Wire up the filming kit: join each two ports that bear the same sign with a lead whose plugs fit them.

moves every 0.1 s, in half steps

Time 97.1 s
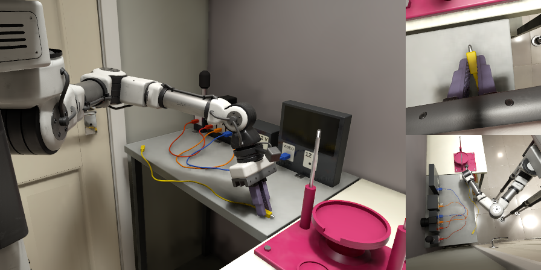C520 R539607412528592471428500431012e439544463

hold
hold
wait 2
R506482508500486498500e500478500
R513458515500470498500
R519440523500456498500
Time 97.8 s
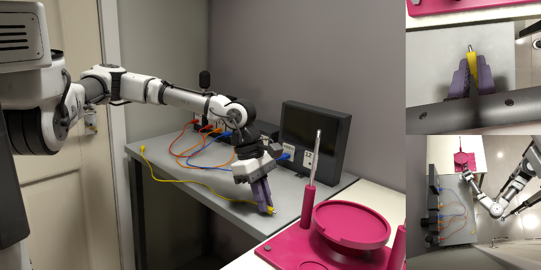C520 R541604414531592474435501424012e439540463

R525440533500450500500
R533452543500446500500
R539466551500444500500e515464497
R542478557500442500500e524468495
R543486562500442500500e528474494
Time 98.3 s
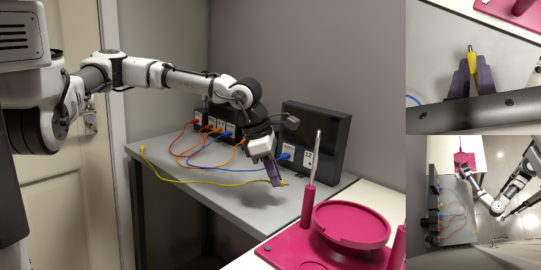C520 R548593423539592489471500404012e442531463

R544490564500442498500
R544492564500442498500
R544492564500442498500
R544494564500442500500e548484489
R543498562500442500500
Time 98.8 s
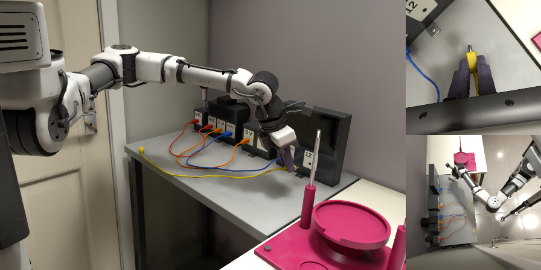C520 R559591439540591508521500402012e451528461

R544504558500446500500
R539514551500452498500
R535518543502460499500
R525520533502470500500e536506488
R519518523500480500500e527502490
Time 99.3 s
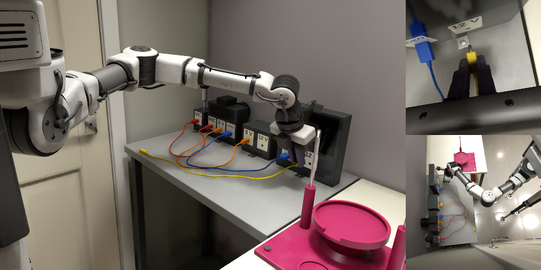C520 R570594452532591525560500420012e462529458

R510512511500490500500e514502495
hold
hold
hold
hold
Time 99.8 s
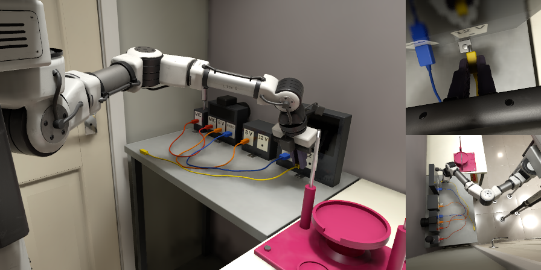C520 R571596454531591526564500423012e464529457

R512506503500498500500
R521512505498496501500
R523512506
R517506506
R510500509
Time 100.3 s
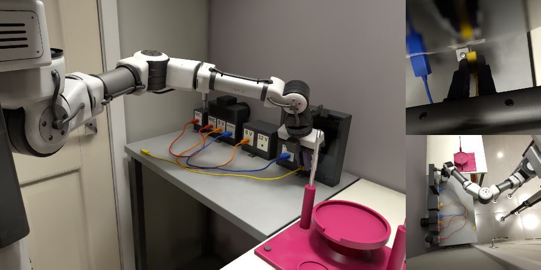C520 R575597455530592526565500424012e468531455

R508498508502500499500
R512498509
R514500512503500497500
R515500514503500495500
R517500516
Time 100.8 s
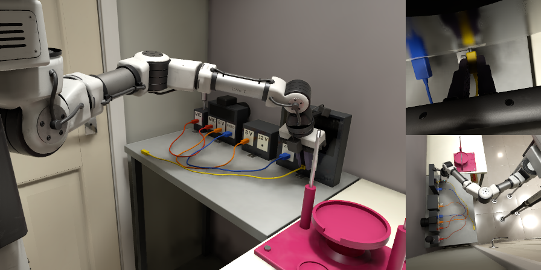C520 R576597455530592526565500424012e469532455

R521500517
R522500520504500493500
R525502523
R524500520506502493500
hold
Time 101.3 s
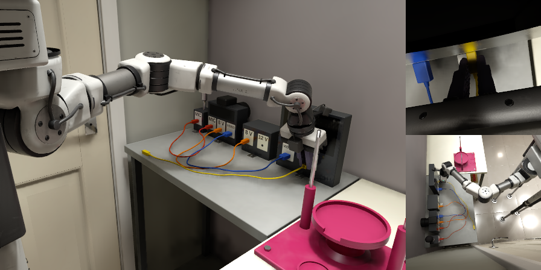C520 R577597456530592526565501424012e470533454

R524500520506500491500
hold
hold
R512500511501498494500e500494500
R500500500499498498500
R498500500
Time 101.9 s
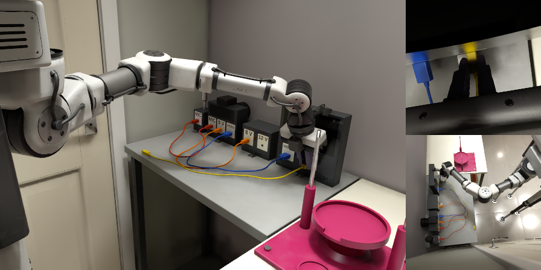C520 R577597456530592526565500424012e470531455

R498500500500500500500
hold
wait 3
R498500500500500500513
hold
hold
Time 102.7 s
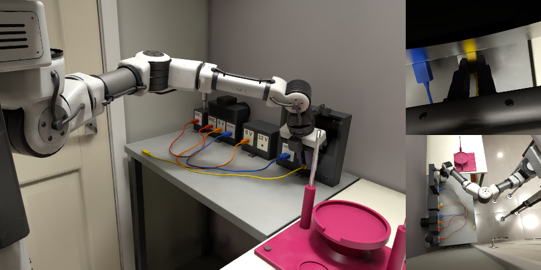C520 R577597456530592526565500424012e469532455

hold
hold
hold
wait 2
R482476500500492500500
R456454502500484500500
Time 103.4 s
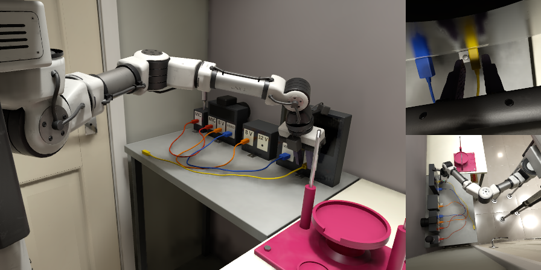C520 R574595456529592527567500426025e469531455

R422450516500470500500e440456518
R396466530500458500500e425460521
R379480541500450500500e417468521
R372486543498446500500e413476518
R370490545500446500500e408478515
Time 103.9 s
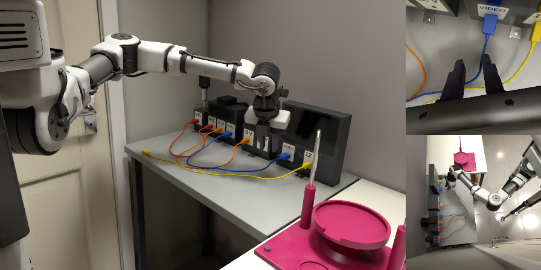C520 R550588464519592535588500452025e450522460

R368496544500446500500e409480509
R368502544500446500500e410486505
R368508544500446502500e411488501
R368510542500446502500e414492498
R369510540500446500500e413494493
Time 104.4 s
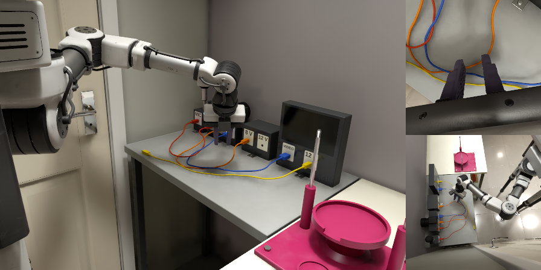C520 R514588476500592540600499501025e427518461

R369508540500446500500e412496489
R371508541500446500500e415496486
R371508541500446502500e418496482
R371508541500446500500e417498478
R374508537500448500500e420500474
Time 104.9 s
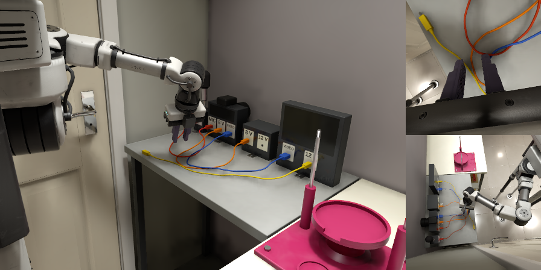C520 R482590486483592536589499546025e406518457

R380506535500452500500e430498473
R398506531500458502500e444498476
R418504525500466502500e457502481
R452504513500480502500e478502490
R483502504500492500500
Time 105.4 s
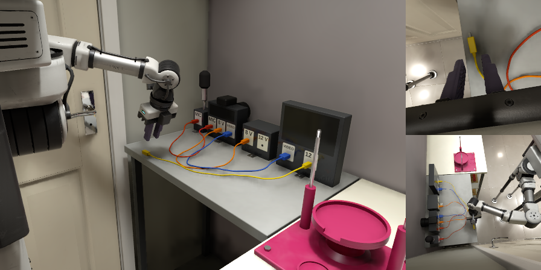C520 R462591492473592529572500570025e392518452

R500500500
hold
hold
R489526510
R481552520
R475568525e489532502
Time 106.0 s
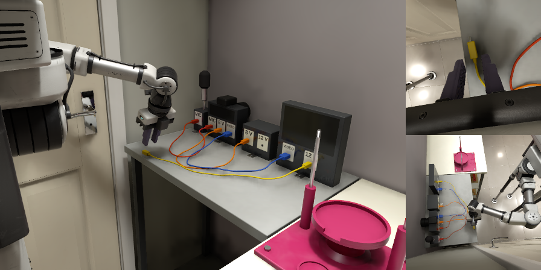C520 R459598495473592529572499570025e391521452

R481564520
R487552513
R492538506
R497520503
hold
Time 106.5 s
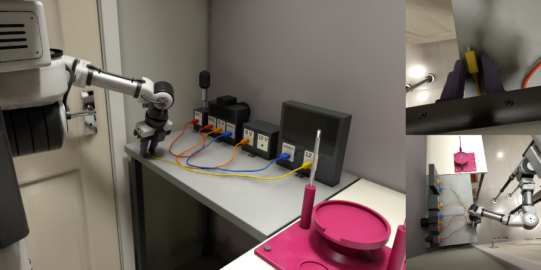C520 R457607497473592529572499570025e391527453

R500506500500500500475
hold
hold
hold
hold
hold
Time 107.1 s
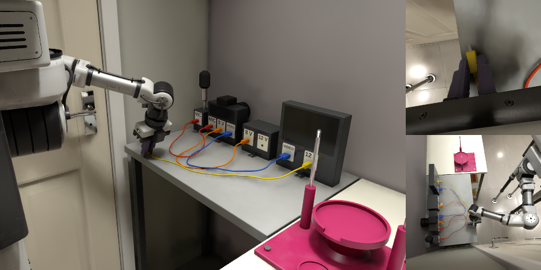C520 R457607497472592529572500570012e390527453

hold
hold
R516478504500514498500
R531450501500526498500e503464495
R552432496500540500500
R572434491500548500500
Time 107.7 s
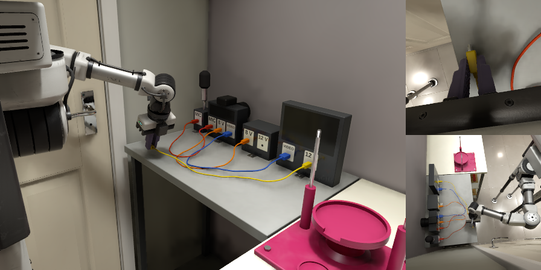C520 R461601497476592532579499561012e391521452

R591456489500554500500
R602476488500556500500e545492519
R609488485502556500500e555494521
R611492484502558500500e553500521
R611494482500558500500e555504519
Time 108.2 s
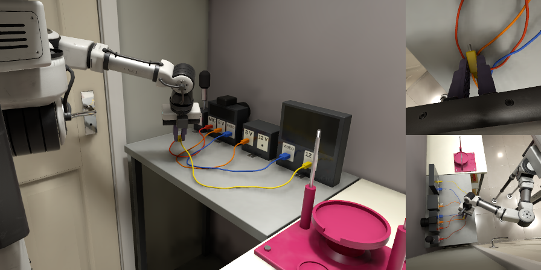C520 R484593494493591540598499518012e402519457

R611494482500556500500e555510519
R609492481500556500500e555510517
R610494479500556500500e558512516
R612494480500558500500e556510514
R612494480500558500500e563510511
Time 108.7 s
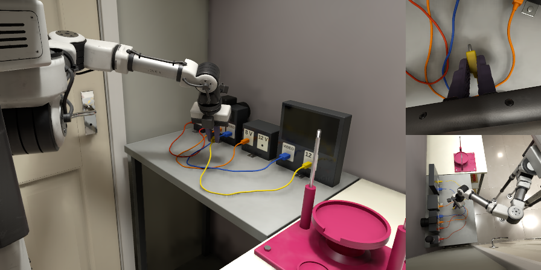C520 R515591488514591538593500464012e417521461

R607496483500556500500e559516510
R602500486500552500500e560520508
R588512494500546498500e554524507
R573520505500538498500
R549524512500528500500
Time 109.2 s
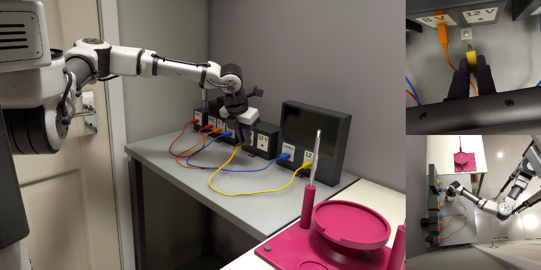C520 R539592485529591529570500429012e432526463

R532522512500518500500
R515514508
hold
R500500502
hold
R500500500
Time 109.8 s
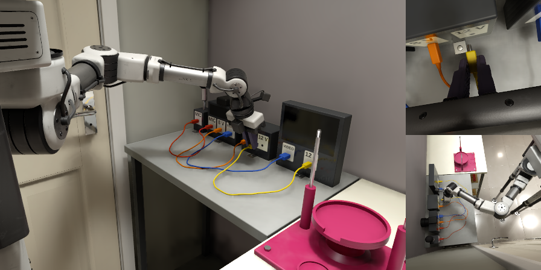C520 R543595487531591526564500423012e435530463

hold
R506504499500502500500
R518510502
R522512503
R517506506
R510500509
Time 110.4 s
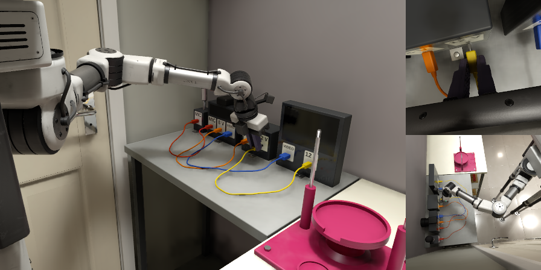C520 R546597488531591526564500423012e438531463

R510498509
R511500507
R512500509503500497500
R514500512
R517500514503500495500
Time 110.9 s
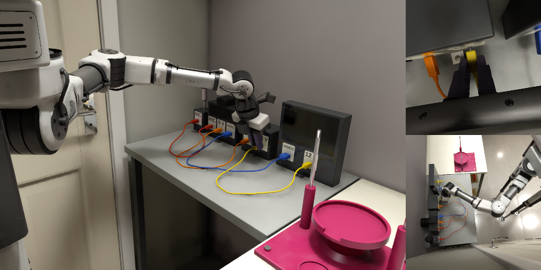C520 R547597489531591526564500423012e440532463

R519500515503500495500
R522500518
R524500520506500493500e513498499
R526500521
R522500518506500493500
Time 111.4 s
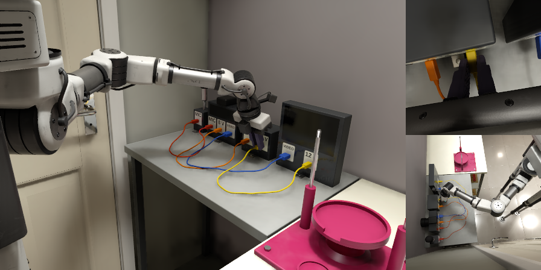C520 R548597490531592526564500423012e441532463

hold
hold
R510500509503500497500
R502500500500500500500
R499500498
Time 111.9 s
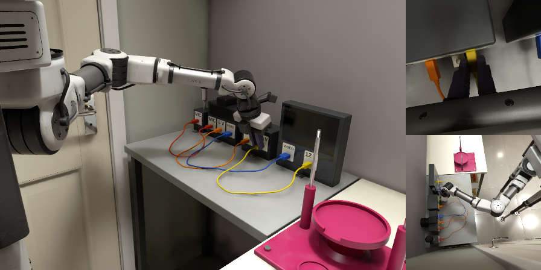C520 R548597490531592526564501423012e441531463

hold
hold
R500500498498500500513
hold
hold
hold
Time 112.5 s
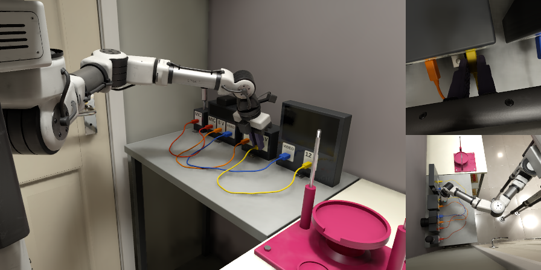C520 R548597490531591526564500423012e441532463

hold
hold
hold
hold
R488474491
R474448481e469464499
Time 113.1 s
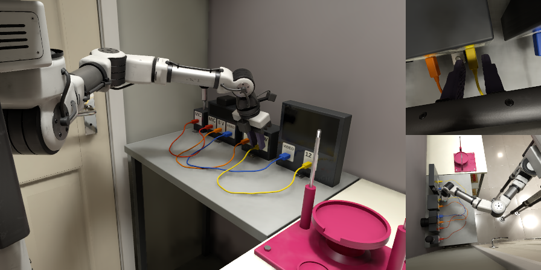C520 R547594488531592525564500423025e440531463

R454430470e447452498
R439430463e435450495
R426434457e422456491
R421438454e419456487
R424444457e424462484
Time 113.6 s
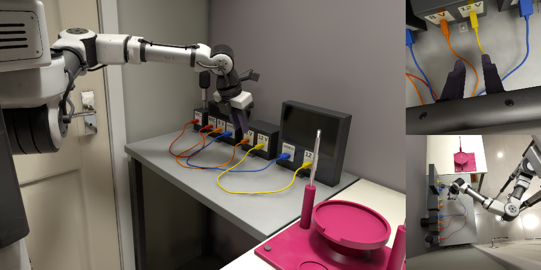C520 R530578479531591526564500423025e423519461

R431450461e432466482
R446462468e446474483
R458470478
R476484488
hold
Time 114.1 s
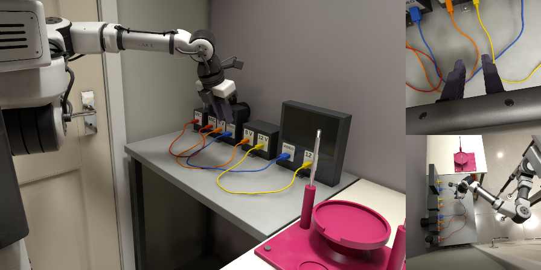C520 R519570473531591526564500423025e410513457

hold
R502500500
hold
hold
hold
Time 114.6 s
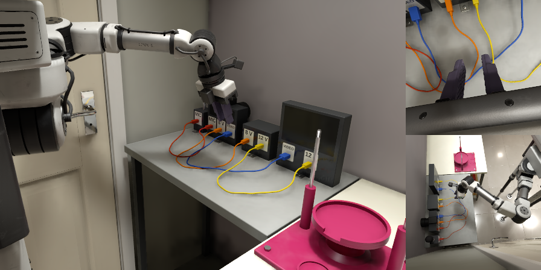C520 R520570473531592525564500423025e410513458

hold
hold
hold
hold
hold
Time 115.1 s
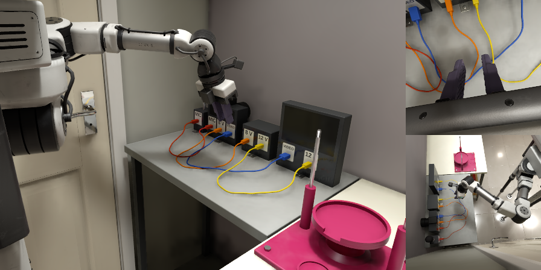C520 R520570473531592525564500423025e410513457

done
